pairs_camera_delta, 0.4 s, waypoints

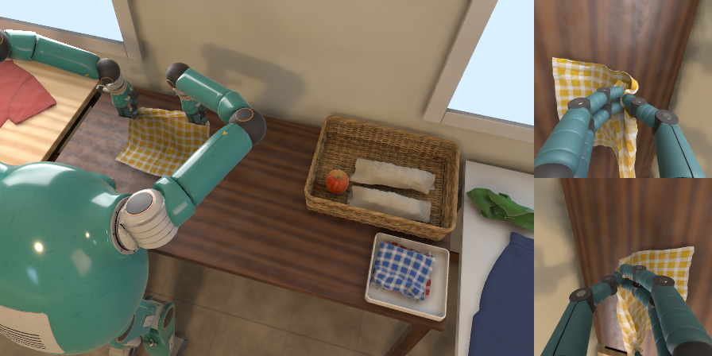R -212 -196 1501, 14 38 91, -29 90 -33, 0, tips 0 -6 146, 12 4 147, -12 3 148. L -453 -228 1564, 6 36 93, 27 -90 33, 0, tips 0 7 146, 12 -7 146, -12 -5 147. Base. Camera 2050, 2 -58 -81

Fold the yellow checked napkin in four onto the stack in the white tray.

R: position x=-11 y=+31 z=+27 rotation rx=+0.3 ry=+0.0 rz=+0.0 thumb thumb_x=+0 thumb_y=+10 thumb_z=-4 index index_x=+0 index_y=-7 index_z=-3 middle middle_x=+0 middle_y=-9 middle_z=-4 | L: position x=-5 y=+17 z=+24 rotation rx=+0.2 ry=+0.0 rz=-0.1 thumb thumb_x=+0 thumb_y=-7 thumb_z=-3 index index_x=+0 index_y=+5 index_z=-2 middle middle_x=+0 middle_y=+6 middle_z=-2 | base forward=+0 left=+0 turn_left=+0.0
